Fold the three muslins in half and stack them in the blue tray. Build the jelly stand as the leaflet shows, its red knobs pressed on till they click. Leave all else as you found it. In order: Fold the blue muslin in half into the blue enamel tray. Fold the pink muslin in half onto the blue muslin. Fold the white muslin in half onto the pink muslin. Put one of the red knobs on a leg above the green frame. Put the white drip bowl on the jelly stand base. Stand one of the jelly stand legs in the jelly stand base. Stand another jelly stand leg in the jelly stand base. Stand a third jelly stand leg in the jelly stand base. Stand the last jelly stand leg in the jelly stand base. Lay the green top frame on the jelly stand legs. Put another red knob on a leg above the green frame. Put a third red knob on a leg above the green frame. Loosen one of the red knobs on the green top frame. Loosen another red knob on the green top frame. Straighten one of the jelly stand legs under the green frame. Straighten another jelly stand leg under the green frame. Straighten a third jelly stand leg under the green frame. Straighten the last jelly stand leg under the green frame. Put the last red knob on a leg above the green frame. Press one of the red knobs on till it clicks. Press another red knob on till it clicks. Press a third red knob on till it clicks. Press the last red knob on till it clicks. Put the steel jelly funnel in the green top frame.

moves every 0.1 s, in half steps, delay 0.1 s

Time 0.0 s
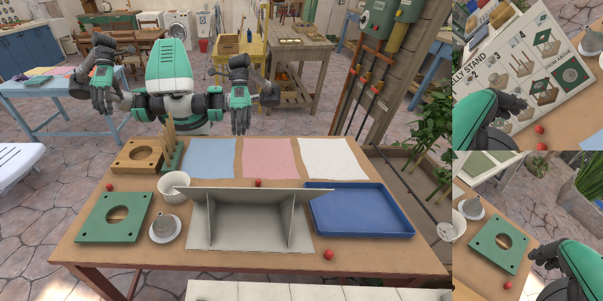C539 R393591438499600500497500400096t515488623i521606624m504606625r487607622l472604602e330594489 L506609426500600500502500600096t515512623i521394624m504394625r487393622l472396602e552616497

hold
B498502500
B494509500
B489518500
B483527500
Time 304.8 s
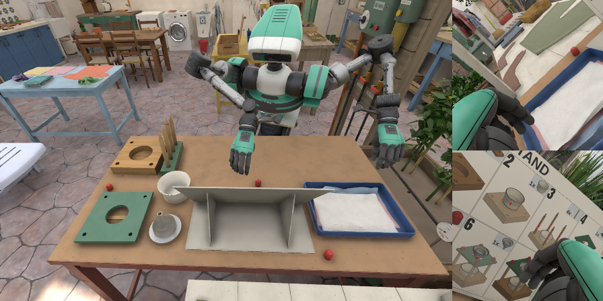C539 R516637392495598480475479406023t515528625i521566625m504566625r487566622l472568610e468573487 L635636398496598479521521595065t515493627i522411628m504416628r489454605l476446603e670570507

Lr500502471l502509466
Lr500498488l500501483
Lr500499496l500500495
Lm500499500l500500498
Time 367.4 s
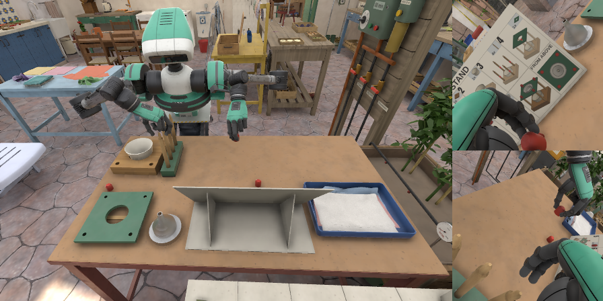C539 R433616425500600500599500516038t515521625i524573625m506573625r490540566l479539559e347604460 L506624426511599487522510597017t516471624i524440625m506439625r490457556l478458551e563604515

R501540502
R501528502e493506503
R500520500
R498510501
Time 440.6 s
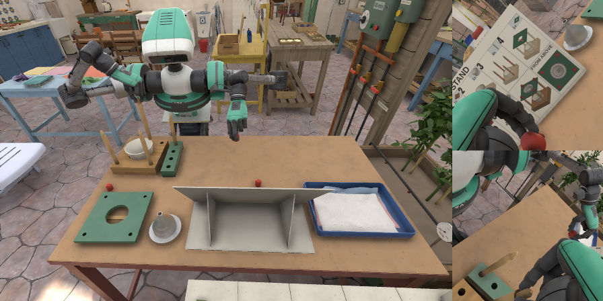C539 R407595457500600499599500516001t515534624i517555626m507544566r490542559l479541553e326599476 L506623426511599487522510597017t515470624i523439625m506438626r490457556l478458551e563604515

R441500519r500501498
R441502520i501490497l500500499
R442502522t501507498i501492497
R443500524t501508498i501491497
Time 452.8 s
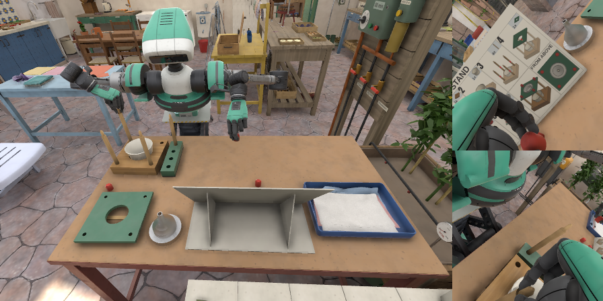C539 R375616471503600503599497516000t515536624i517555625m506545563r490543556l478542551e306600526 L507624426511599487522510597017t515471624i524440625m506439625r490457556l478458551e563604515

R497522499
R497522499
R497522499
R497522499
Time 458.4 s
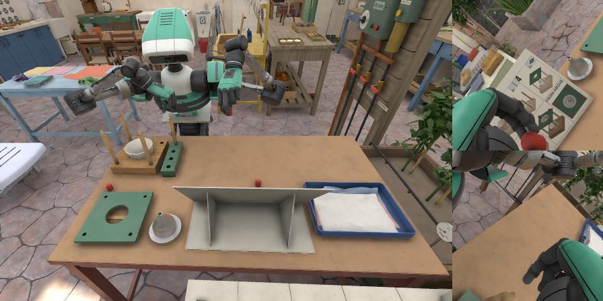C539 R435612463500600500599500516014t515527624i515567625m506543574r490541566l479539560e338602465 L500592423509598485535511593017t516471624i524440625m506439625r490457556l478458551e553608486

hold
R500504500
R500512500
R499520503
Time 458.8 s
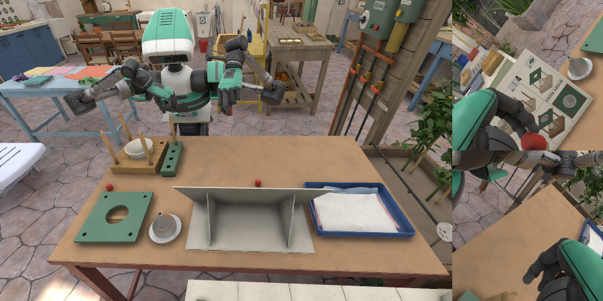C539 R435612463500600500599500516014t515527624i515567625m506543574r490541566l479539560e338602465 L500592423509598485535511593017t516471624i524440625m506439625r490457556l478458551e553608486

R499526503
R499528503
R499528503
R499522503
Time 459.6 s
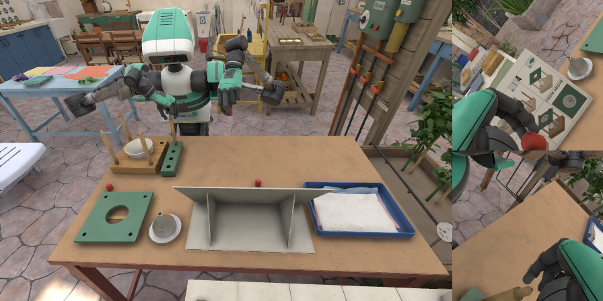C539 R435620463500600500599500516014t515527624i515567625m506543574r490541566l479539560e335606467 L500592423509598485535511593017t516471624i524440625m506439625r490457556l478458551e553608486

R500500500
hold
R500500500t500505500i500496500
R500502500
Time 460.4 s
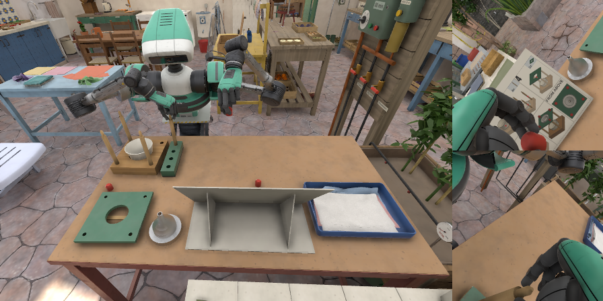C539 R435621463500600500599500516003t515534624i516560625m506544574r490541566l479539560e335606467 L500592423509598485535511593017t516471624i524440625m506439625r490457556l478458551e553608486

Rt499504500i500495500
Rt500502500
Rt500504498i500496498l500500499
Rt501508497i501492497m501500497r500500498l500500497
Rt501512496i502490496r500500497
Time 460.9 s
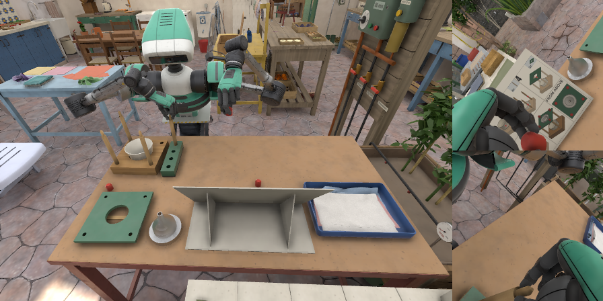C539 R435621463500600500599500516001t515535624i516557625m506544574r490541566l479539559e335606467 L500592423509598485535511593017t516471624i524440625m506439625r490457556l478458551e553608486

Rm500500497l501500497
Rm500500497r500500497l501500498
Rm500500497r500500497l501500498
Rm500500497l500500498
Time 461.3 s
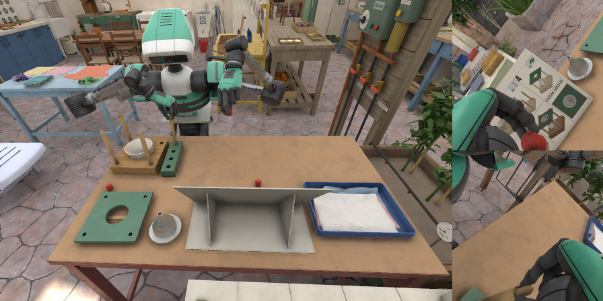C539 R435621463500600500599500516000t515536624i516557625m506544569r490541561l479540555e335606467 L500592423509598485535511593017t516471624i524440625m506439625r490457556l478458551e553608486

R499498503m500500497r500500497l500500498
R498496505
R495490508m500500497r500501497l500501498
R492482514
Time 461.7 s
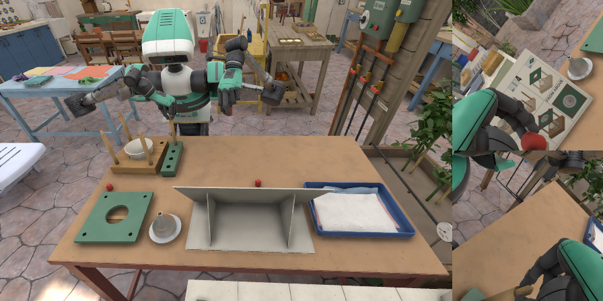C539 R434620464500600500599500516000t515536624i516557625m506544566r491541558l479540553e335606467 L500592423509598485535511593017t516471624i524440625m506439625r490457556l478458551e553608486

R491472516m500500497r499501498l500501498
R492462514
R495456508
R497454503t502511497m500501499r500502499l500501499
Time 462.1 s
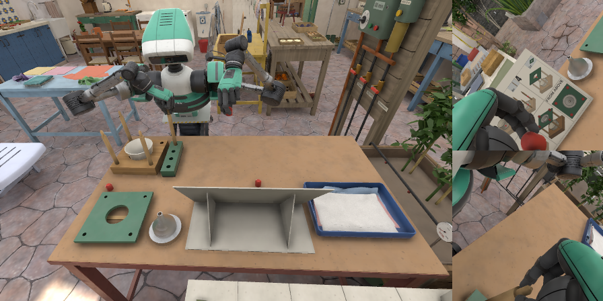C539 R433613466500600500599500516000t515536624i516557625m507544563r490541556l479541551e335603467 L500592423509598485535511593017t516471624i524440625m506439625r490457556l478458551e553608486

R496458501
R488466502
R474476504
R459484505
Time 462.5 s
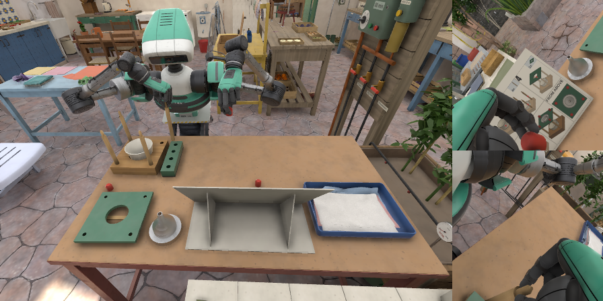C539 R430606467500600500599500516000t515536624i516557625m507545563r490543556l478542551e335600467 L500592423509598485535511593017t516471624i524440625m506439625r490457556l478458551e553608486

R451490506e461500532
R449498507e460506535
R453502507e464508533
R462508506
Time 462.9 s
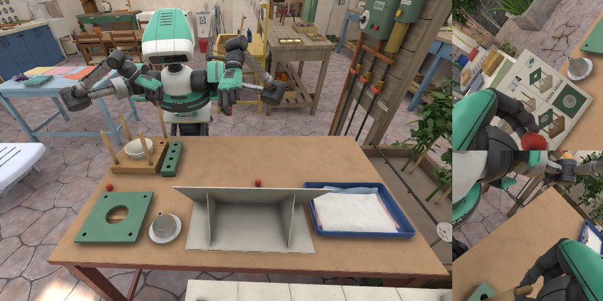C539 R421606468500600500599500516000t515536624i516557625m507545563r490543556l478542551e327601474 L500592423509598485535511593017t516471624i524440625m506439625r490457556l478458551e553608486

R467510504
R474510504
R482508503
R490504502
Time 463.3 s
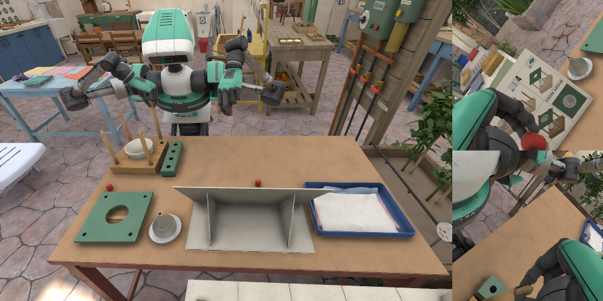C539 R415607469500600500599500516000t515536624i516557625m507545563r490543556l478542551e323603479 L500592423509598485535511593017t516471624i524440625m506439625r490457556l478458551e553608486

hold
hold
hold
R500502500
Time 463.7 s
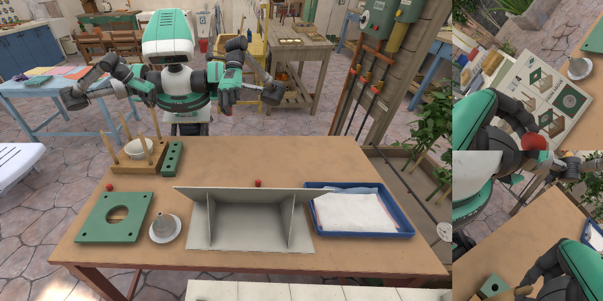C539 R415608469500600500599500516000t515536624i516557625m507545563r490543556l478542551e322604479 L500592423509598485535511593017t516471624i524440625m506439625r490457556l478458551e553608486

R500504500497500499500
R500508500495500498500
R500510500494500496500
R500510500496500495500 Lt502479493i498508498
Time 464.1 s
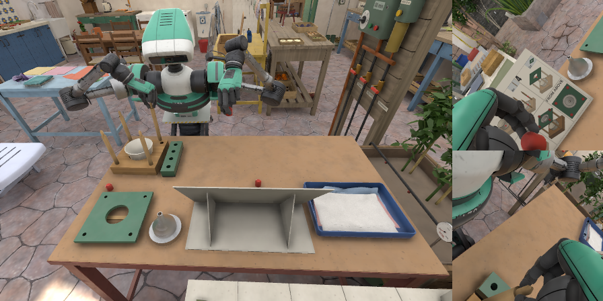C539 R415609468501600498599500516000t515536624i516557625m507545563r490543556l478542551e322604480 L500592423509598485535511593017t516471624i524440625m506439625r490457556l478458551e553608486

R500508500497500497500
hold
hold
hold
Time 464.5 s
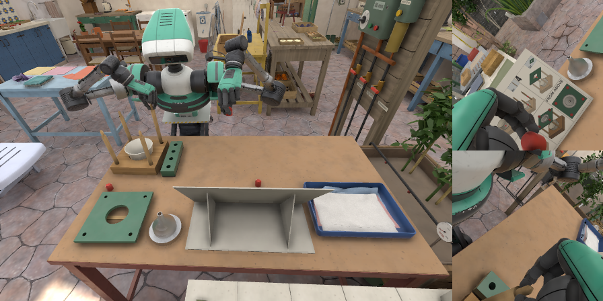C539 R415610468503600496599498516000t515536624i516557625m507545563r490543556l478542551e321605481 L500592423509598485535511593017t516471624i524439625m506439625r490457556l478458551e553608486

R503502497
R506502493
R507502495
hold
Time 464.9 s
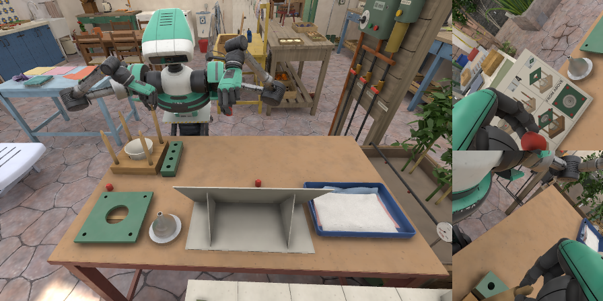C539 R416611467503600496599498516000t515536624i516557625m507545563r490543556l478542551e321605480 L500592423509598485535511593017t516471624i524439625m506439625r490457556l478458551e553608486

hold
hold
R497500503
hold
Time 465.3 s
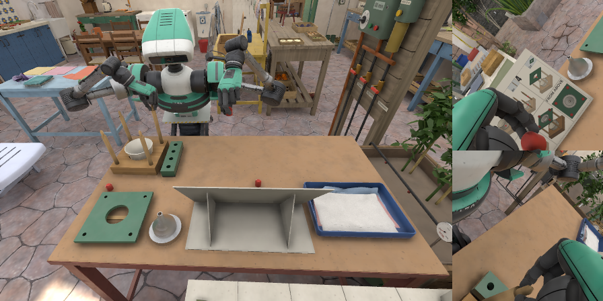C539 R416611467503600496599498516000t515536624i516557625m507545563r490543556l478542551e321605480 L500592423509598485535511593017t516471624i524439625m506439625r490457556l478458551e553608486

R497502503
R499502503
R499504503
R500504500
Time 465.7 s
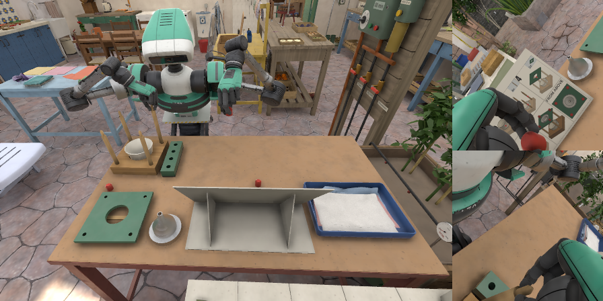C539 R415612468503600496599498516000t515536624i516557625m507545563r490543556l478542551e321606481 L500592423509598485535511593017t516471624i524439625m506439625r490457556l478458551e553608486

R500506500
R500506500t503511496
hold
R500506500 Lt501480493i498509497
hold
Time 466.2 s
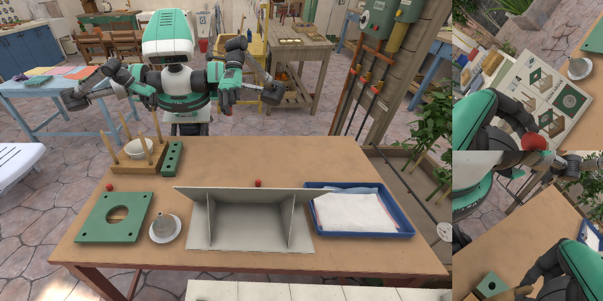C539 R415612468503600496599498516000t516536624i516557625m507545563r490543556l478542551e320606482 L500592423509598485535511593017t516471624i524439625m506439625r490457556l478458551e553608486

hold
R497504503t503512496i502489496
R494504507t503513496i502488496
R494506507
R495508504i501487495
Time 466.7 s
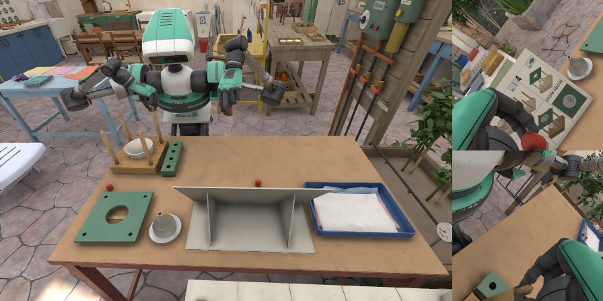C539 R415613469503600496599498516000t516537624i517557625m507545563r490543556l478542551e320606482 L500592423509598485535511593017t516471624i524439625m506439625r490457556l478458551e553608486

R496508501
R498510501
R498512501
R498512501
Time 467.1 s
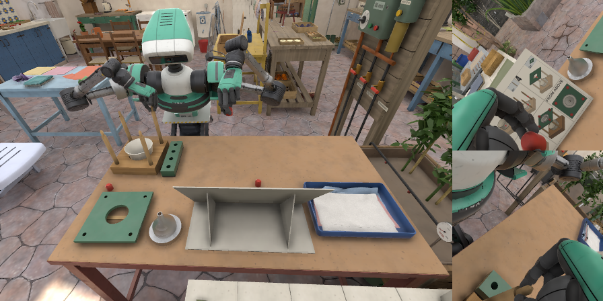C539 R415613469503600496599498516000t516536624i516557625m507545563r490543556l478542551e319607483 L500592423509598485535511593017t516471624i524439625m506439625r490457556l478458551e553608486

R500510500
R500510500
hold
Lt500480494
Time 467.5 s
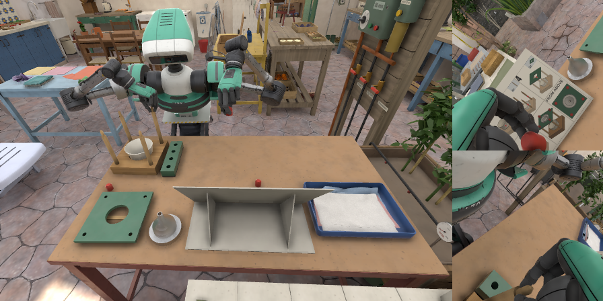C539 R415614469503600496599498516000t516536624i516557625m507545563r490543556l478542551e319607483 L500592423509598485535511593017t516471624i524439625m506439625r490457556l478458551e553608486

hold
R498508501
R498512501
R500516500
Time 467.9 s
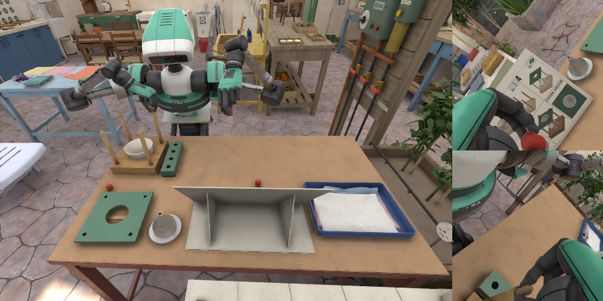C539 R414614469503600496599498516000t516536624i516557625m507545563r490543556l478542551e319607484 L500592423509598485535511593017t515471624i524440625m506439625r490457556l478458551e553608486

R500516500
R500516500
R497516499
R497518499
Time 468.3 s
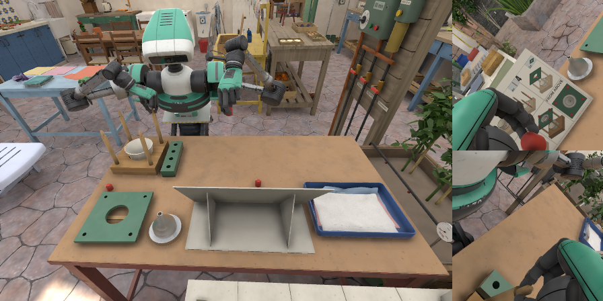C539 R415616469503600496599498516000t516536624i516557625m507545563r490543556l478542551e319608484 L500592423509598485535511593017t515471624i524440625m506439625r490457556l478458551e553608486

R498518501
R500518500
R500516500t501514495i502488496
R497516499
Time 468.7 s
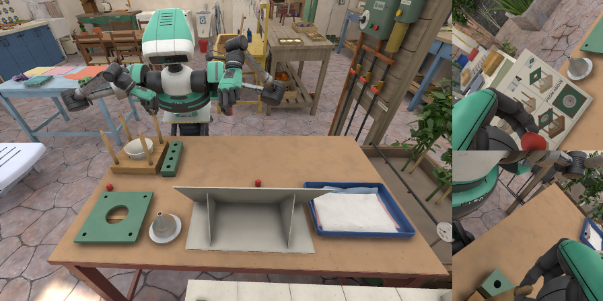C539 R415618469503600496599498516000t516536624i516557625m507545563r490543556l478542551e318608485 L500592423509598485535511593017t515471624i524440625m506439625r490457556l478458551e553608486

R498518501
R498518501
R498518501
hold
